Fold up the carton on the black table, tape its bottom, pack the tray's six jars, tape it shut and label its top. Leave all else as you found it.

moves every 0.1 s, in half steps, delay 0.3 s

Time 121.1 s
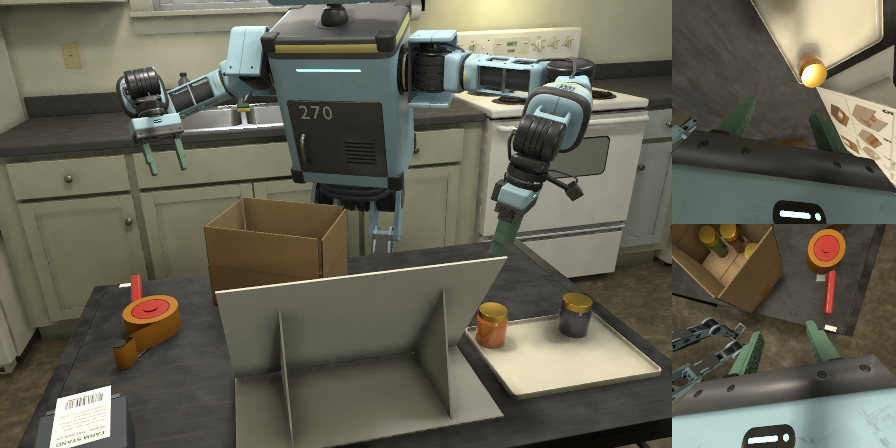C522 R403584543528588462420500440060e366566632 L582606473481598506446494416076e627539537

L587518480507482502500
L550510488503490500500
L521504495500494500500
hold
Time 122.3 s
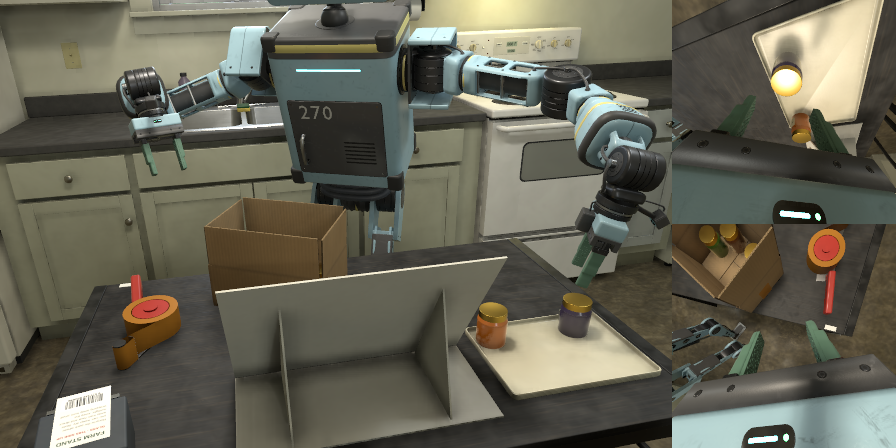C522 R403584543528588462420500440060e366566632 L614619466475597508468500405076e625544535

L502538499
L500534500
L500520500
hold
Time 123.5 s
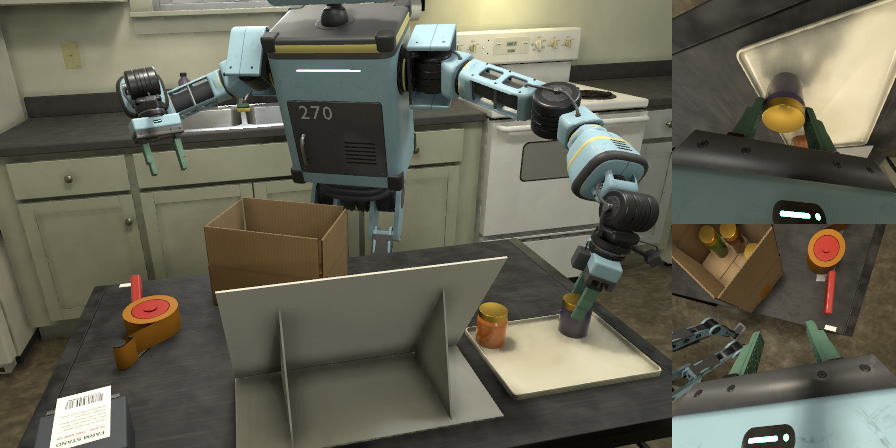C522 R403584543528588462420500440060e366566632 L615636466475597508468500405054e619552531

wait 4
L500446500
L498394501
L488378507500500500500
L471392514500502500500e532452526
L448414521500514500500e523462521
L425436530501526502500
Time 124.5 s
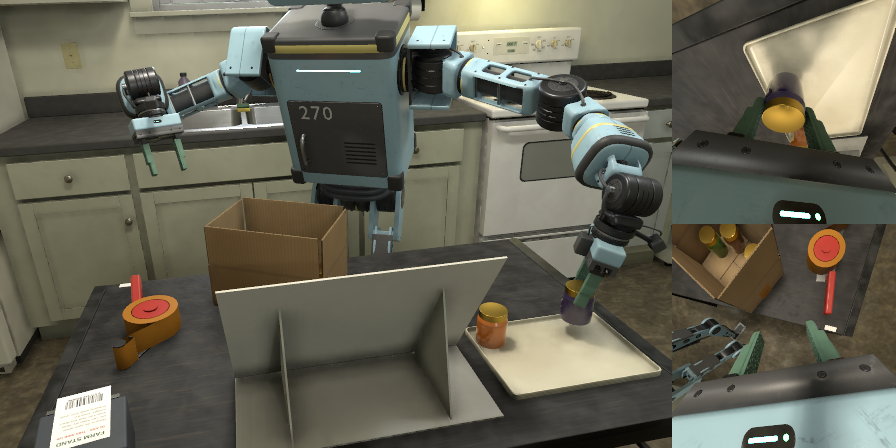C522 R403584543528588462420500440060e366566632 L615625466476597508468499405054e624547534

L406454542503530500500
L393460547500532500500
L388464548500532500500
L388466548501532502500
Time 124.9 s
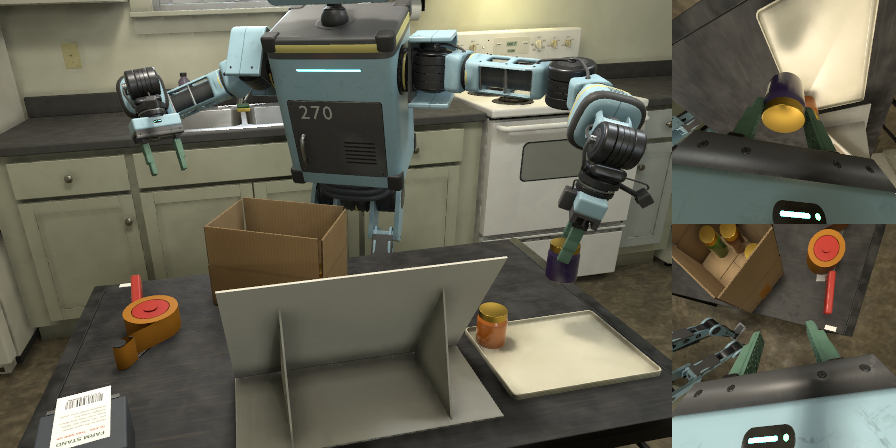C522 R403584543528588462420500440060e366566632 L604607470477597510459500409054e629539539

L388468548501532502500e481488477
L388466548501532502500e473486470
L390466546500532500500e468488467
L388466548500530500500e458490459
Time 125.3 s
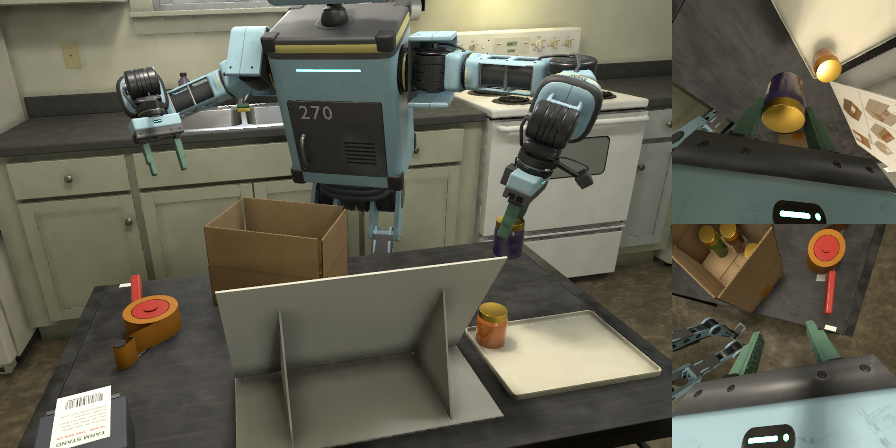C522 R403584543528588462420500440060e366566632 L580599480480597516438500421054e628537539

L388466548501530502500e450488455
L388466548501532502500e440486452
L391468548500532500500e432486451
L388466548500532500500e422482451
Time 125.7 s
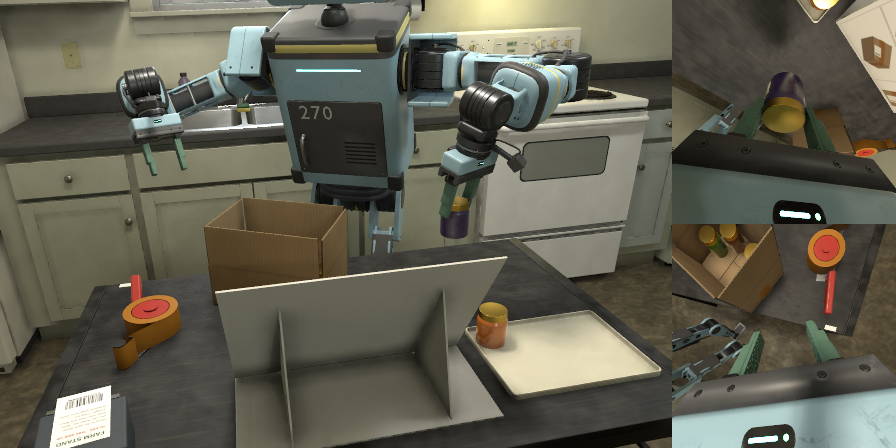C522 R403584543528588462420500440060e366566632 L555591490485597520421500438054e621534531

L390472546500532500500e413486453
L389474545501532502500e406486457
L386484544501534502500e397486462
L386490542500534500500
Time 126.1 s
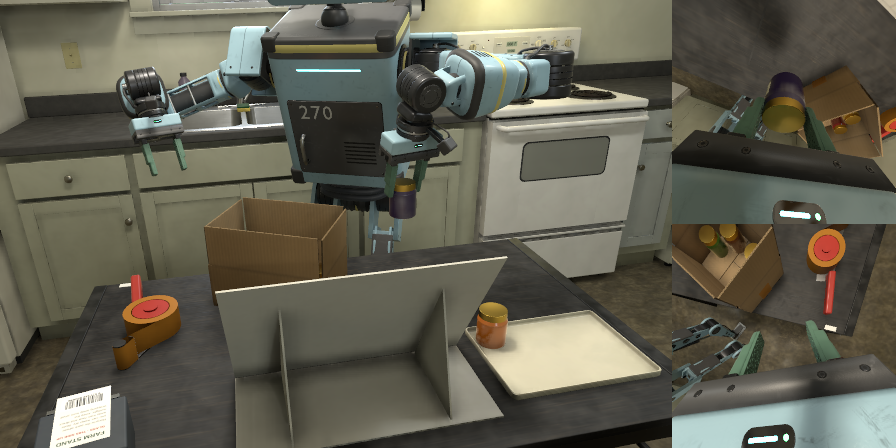C522 R403584543528588462420500440060e367566632 L531584501490597523409500459054e606531520

L386496544500536500500
L385498543500538500500
L385500543500538500500
L385500543501536502500e372498505
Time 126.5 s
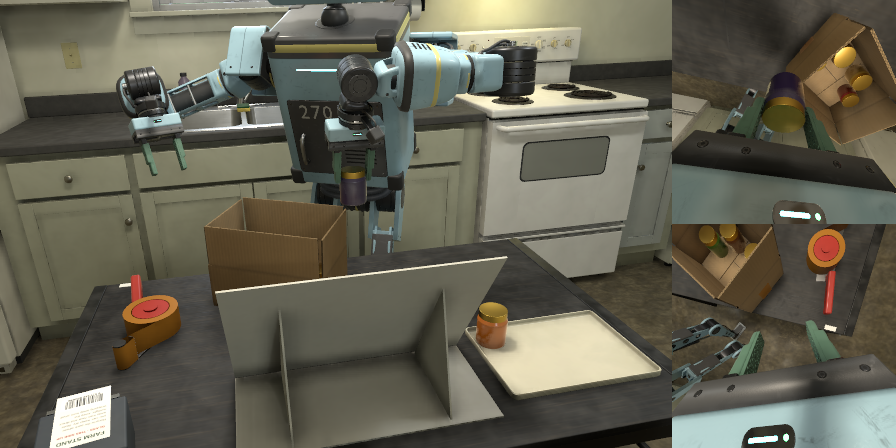C522 R403584543528588462420500440060e367566632 L506581510496597526401500484054e583528511

L386502542500536503500e373496517
L395508540498534501500
L421534534498524501500
L451568524500514500500
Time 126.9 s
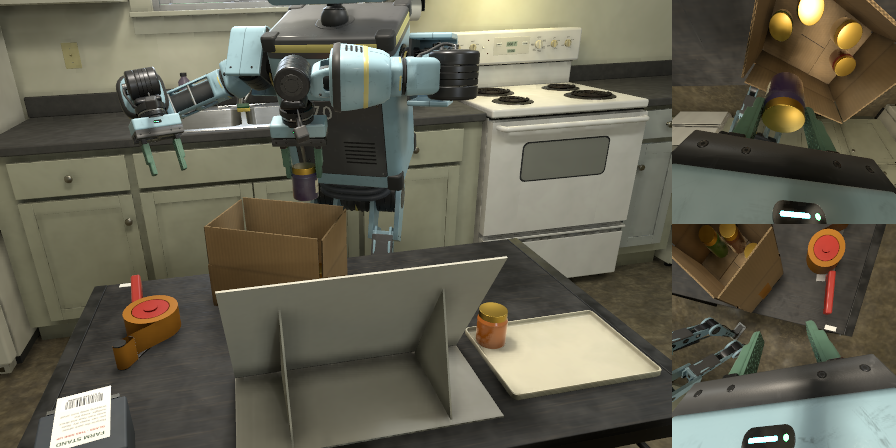C522 R403584543528588462420500440060e366566632 L480581519504596526401501513054e555529509

L476592515
L491604512
L496608511
L494606509
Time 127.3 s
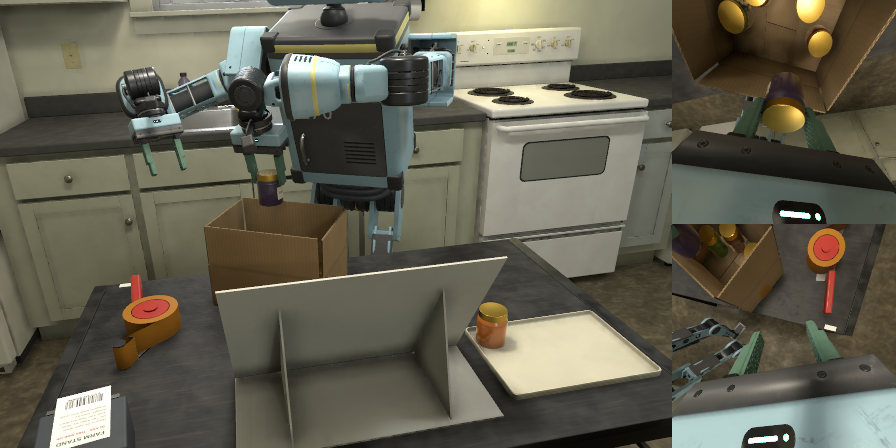C522 R403584543528588462420500440060e366566632 L462589527509597524405501532054e534533514

L496602505
L500596503
L500582500
L500568500
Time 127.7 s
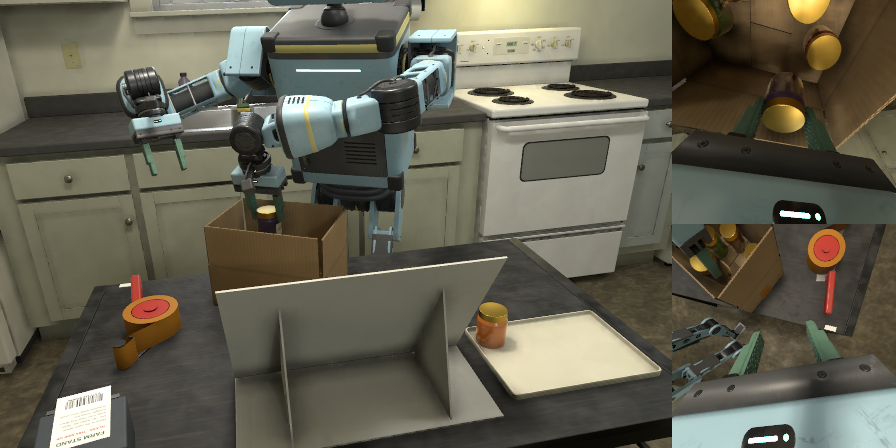C522 R403584543528588462420500440060e366566632 L460612529509597524405500532054e531546516

L502550499
L500532500
L500516500
L500506500
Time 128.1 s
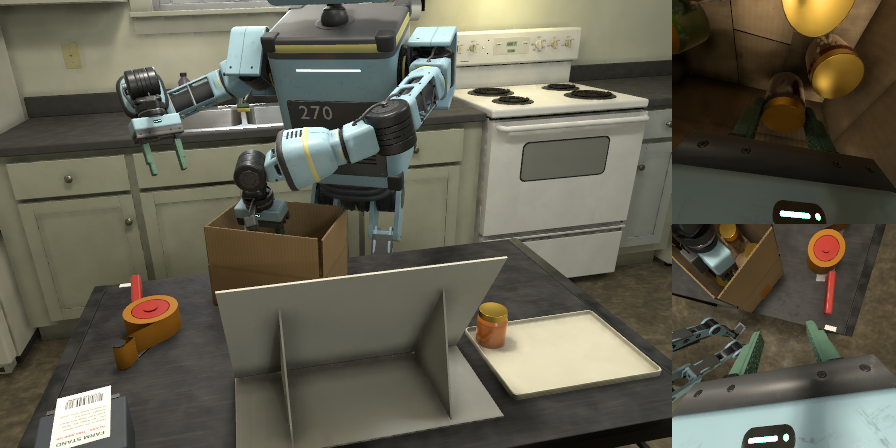C522 R403584543528588462420500440060e366566632 L460631529509597524405500532054e529556519

hold
hold
L500498500
hold
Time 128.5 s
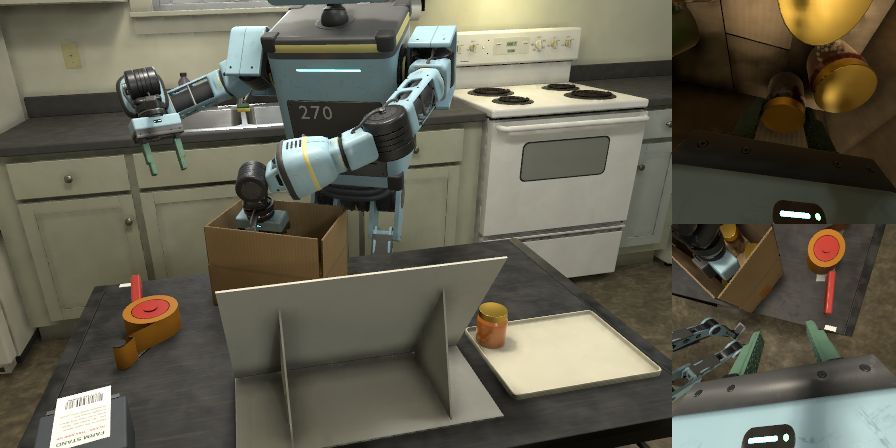C522 R403584543528588462420500440060e366566632 L460636529508597524405500532054e529559520

hold
hold
L500500500500500500510
hold
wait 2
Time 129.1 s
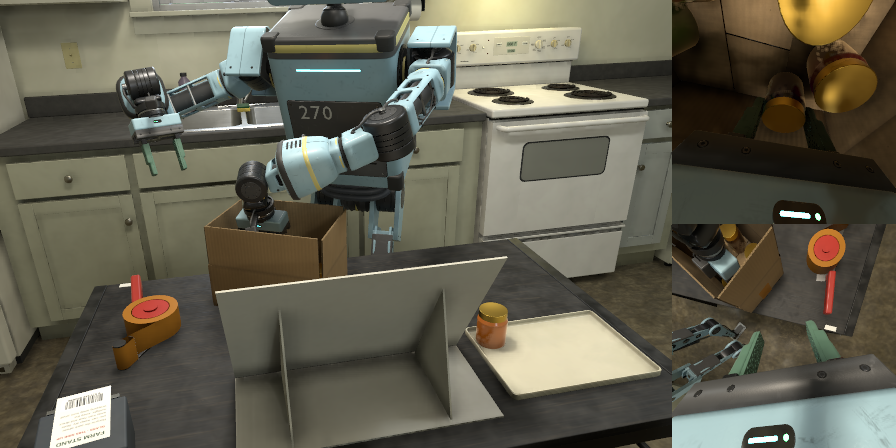C522 R403584543528588462420500440060e366566632 L460636529509597524405500532054e529559520

L500480500
L502432499
L504390495
L504376492
